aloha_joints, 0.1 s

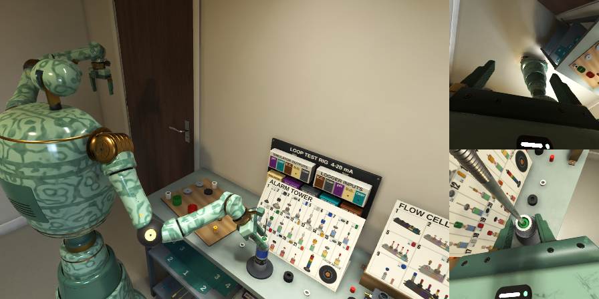R joints -17 32 54 95 37 -82 -123, 210 -763 155, 18 -64 -75, -96 -27 1, 43. L joints 130 37 -111 71 160 -126 76, 518 287 507, 0 0 -100, 0 -100 0, 110. Torso joints 420. Base. Camera -561 -900 943, 82 34 -46, 40 -91 4
[2.265, 0.650, -1.939, 1.242, 2.795, -2.196, 1.318, 1.00, -0.294, 0.561, 0.940, 1.649, 0.653, -1.440, -2.143, 0.39, 0.420, 0.000, 0.000, 0.000]

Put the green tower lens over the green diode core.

[2.265, 0.651, -1.939, 1.243, 2.795, -2.196, 1.318, 1.00, -0.299, 0.549, 0.943, 1.675, 0.655, -1.456, -2.134, 0.39, 0.420, 0.000, 0.000, 0.000]
